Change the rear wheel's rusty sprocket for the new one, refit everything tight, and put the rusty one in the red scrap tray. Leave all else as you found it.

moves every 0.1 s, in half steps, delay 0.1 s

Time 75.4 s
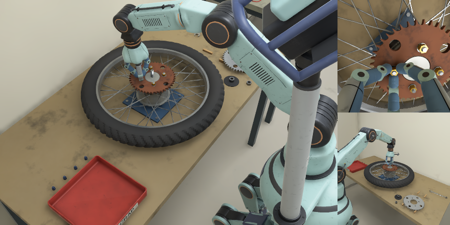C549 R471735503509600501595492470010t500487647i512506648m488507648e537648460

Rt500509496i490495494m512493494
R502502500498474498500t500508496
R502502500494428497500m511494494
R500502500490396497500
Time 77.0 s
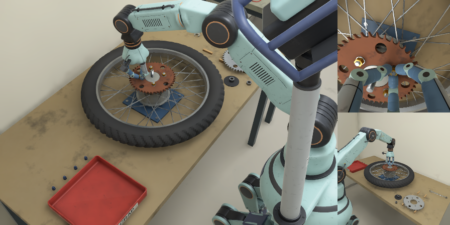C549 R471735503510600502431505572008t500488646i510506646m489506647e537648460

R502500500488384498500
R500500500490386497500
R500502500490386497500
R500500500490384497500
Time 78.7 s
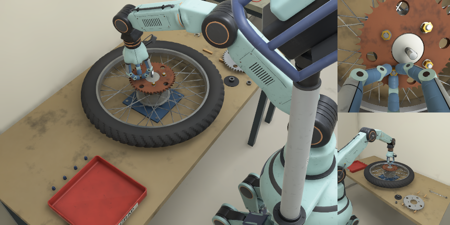C549 R471735503510600501522499402009t500487647i511506646m489506647e537648460

R500484500504548501500t500496500i504502500m497502500
R500496500510592503500m497502500
R500500500512610502500
R498500500510614503500i501501500
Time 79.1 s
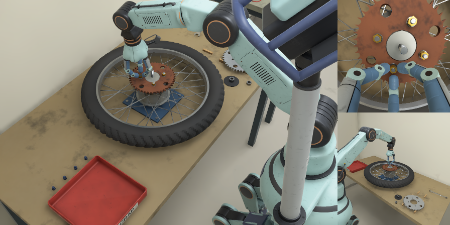C549 R471732503509600502486503401017t500483647i515507646m486508647e538647459

R498500500510614503500
R500500502510612503500
R500500500510614503500
R500500500510616503500
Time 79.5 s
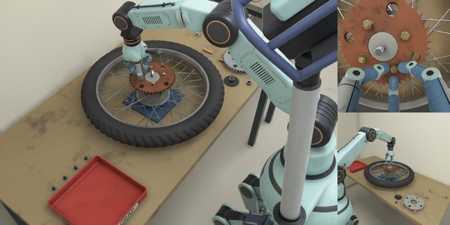C549 R471732503509600502416509446019t500483647i515508646m485508647e537647460

R500500500510614503500
R500500500510614503500
R500500500510614503500
R500500500512614502500
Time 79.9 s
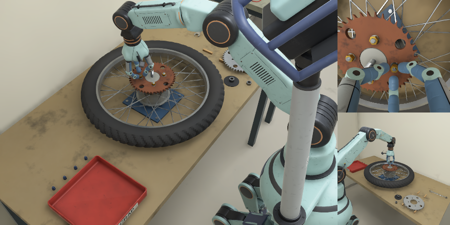C549 R471732503509600501405509530019t500483647i515508646m485508647e537647460

R500500500512614502500
R500500500510614503500
R500500500510614503500
R500500500510614503500
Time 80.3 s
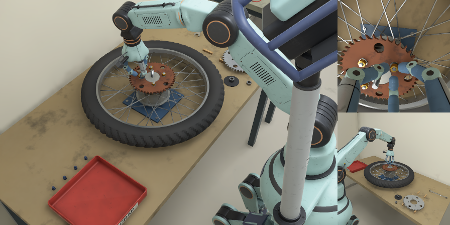C549 R471732503510600502463502593019t500483647i515508646m485508647e537647460

R500500500510616503500
R500500500512614502500
R500500500512614502500
R500500500510614503500
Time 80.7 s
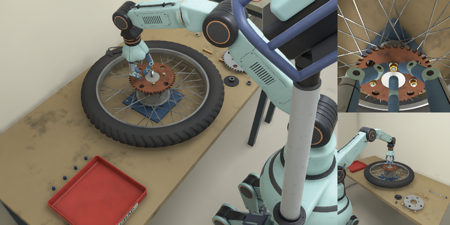C549 R471732503510600502546494588019t500483647i515508646m485508647e537647460

R500500500510614503500
R500500500512614502500
R500500500512616502500
R500502500510608503500
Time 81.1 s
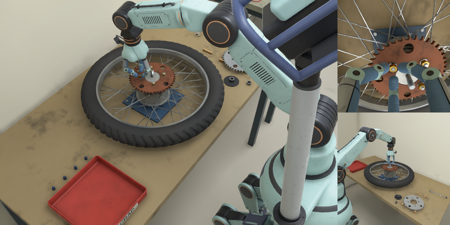C549 R471732503510600502597490521019t500483647i515508646m485508647e537647460

R500510500506566501500
R500516500502524500500
R500514500
R500508500
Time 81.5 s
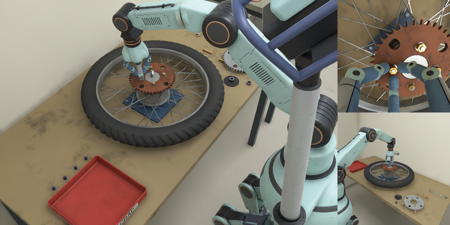C549 R471734503510600501595491470019t500483647i515508646m485508647e537648460

hold
R500502500
hold
Rt500499500
Rt500505500i496498500m505498500
hold
Rm505497500
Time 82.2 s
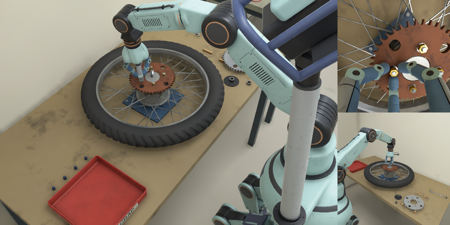C549 R471735503510600501595491470017t500484646i515508646m486508647e537648460

Rt500501500i496498500m505497500
Rt500499500i496498500m500499499
Rt500502499i498499499m504497498
Rt500506497i494497496m508495495
Rt500508497i493496495m510495495
R500500500500492500500t500506498i494497497m508496496
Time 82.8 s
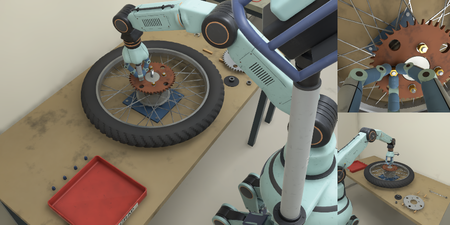C549 R471735503510600501595491470010t500487646i511506646m489506647e537648460

R500500500496452499500
R502500500492408499500
R502500500490390497500i494496496
R502500500488386498500t500506497i493495496m509495495
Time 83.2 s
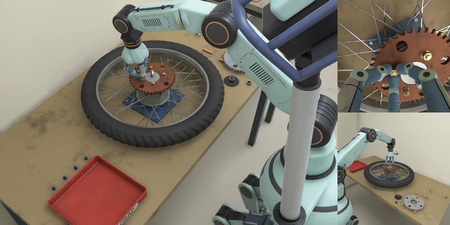C549 R471735503509600502599491506009t500488647i511506646m489506647e537648460

R500502500488384498500t500507496i492495495m510494494
R500500500490384497500t500508496
R500500500490386497500
R500500500490386497500
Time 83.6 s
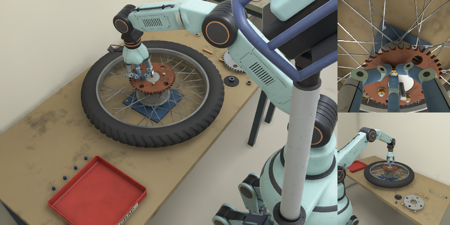C549 R471735503509600502560493580008t500488646i511506646m489506647e537648460

R500500500490384497500
R500500500488386498500
R500500500487388496500
R500500500490386497500
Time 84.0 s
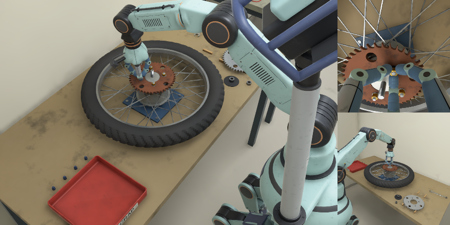C549 R471735503509600501477501597008t500488646i511506645m489506647e537648460

R502500500490386497500
R502500500490386497500
R500500500490384497500
R500500500490386497500
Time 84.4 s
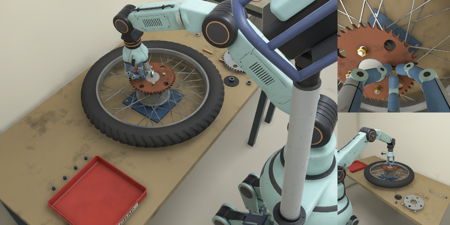C549 R471735503509600502411508545008t500488646i511506645m489506647e537648460

R500500500487386496500i493494496m511495494
R500500500487386496500
R500500500490386497500
R502500500490386497500
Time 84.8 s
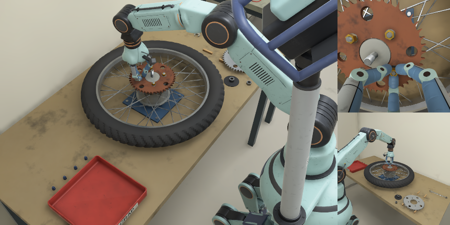C549 R471735503510600501408509461008t500488646i511506645m490506646e537648460

R502500500490384497500
R502500500490384497500
R502500500490384497500
R500500500490394497500
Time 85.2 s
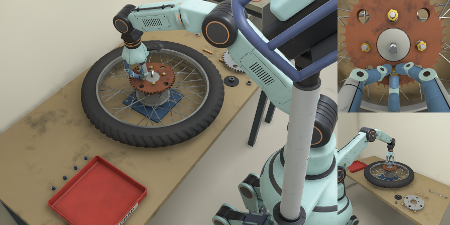C549 R471735503509600502471504404008t500488646i511506646m490506646e537648460

R502500500494434497500
R502500500498476498500m509494495
hold
hold
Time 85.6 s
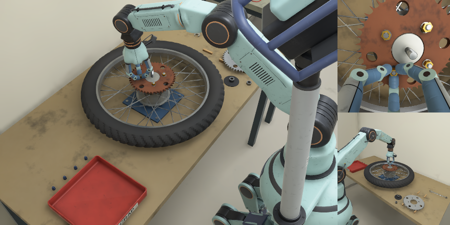C549 R471735503510600502522499403008t500488646i511505646m490506646e537648460

Rt500506497i494496497m507496496
R502496500t500502499i498499499m503499499
R502488500t500499500i501501500m499501500
R500480500500508500500t500497500i503502500m498502500
R500484500504548501500t500497500i504502500m498501500
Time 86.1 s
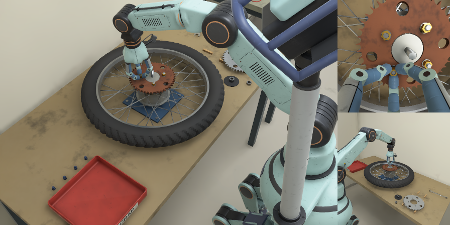C549 R471734503510600502522499402011t500487647i511506646m488507647e537647460

R500494500510592503500t500497500i502501500m497501500
R500500500510612503500t500498500i501501501m497501500
R500500500510614503500i501501501
R500500500510614503500t500499500m499501500
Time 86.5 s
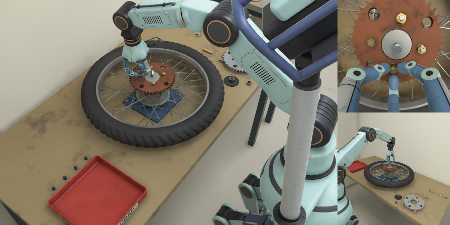C549 R471732503509600501466505406017t500483647i514507646m486508647e538647459

R498500500510614503500
R498500500510614503500
R500500500512616502500i500501500
R500500500512614502500
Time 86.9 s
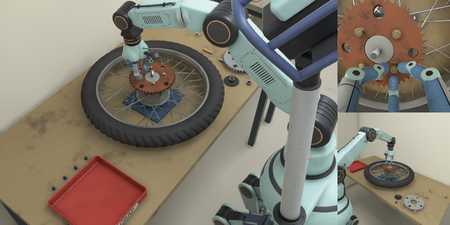C549 R471732503509600501406509466019t500483647i515508647m485509647e537647460

R500500500510614503500
R500500500510614503500
R500500500510614503500
R500500500510614503500
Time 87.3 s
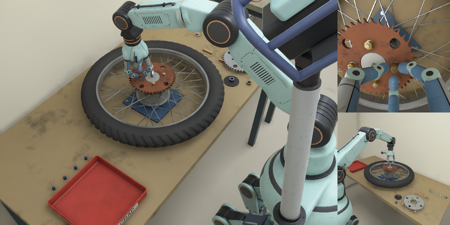C549 R471732503510600502414507550019t500483647i515509647m485509647e537647459

R500500500510614503500
R500498500510616503500
R500498500512614502500
R500500500512614502500
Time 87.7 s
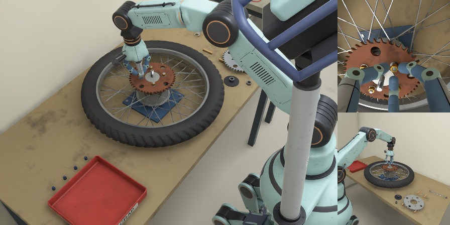C549 R471732503510600501484500599019t500483647i515509647m485509647e537647460

R500500500510614503500
R500500500510612503500
R500500500512612502500
R500500500512616502500
